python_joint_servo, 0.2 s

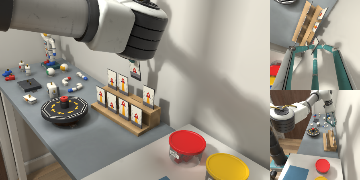R joints 74 20 -76 92 57 -91 69, 693 -19 248, 32 0 -95, 95 -4 32, 0, tips 0 -7 199, 4 3 199, -4 3 199. Torso joints 475. Base. Camera 28 -644 583, 65 61 -45, 69 -72 4
arm.servo_j([1.285, 0.357, -1.332, 1.599, 0.998, -1.584, 1.212])
arm.gripper.move(0.000)
arm.move_thumb(0.000, -0.007, 0.199)
arm.move_index(0.004, 0.003, 0.199)
arm.move_middle(-0.004, 0.003, 0.199)
torso.move(0.475)
base.move(0.000, 0.000, 0.000)

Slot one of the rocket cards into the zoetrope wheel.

arm.servo_j([1.255, 0.351, -1.260, 1.759, 1.010, -1.685, 1.595])
arm.gripper.move(0.018)
arm.move_thumb(0.000, 0.009, 0.193)
arm.move_index(-0.015, -0.009, 0.189)
arm.move_middle(0.017, -0.010, 0.189)
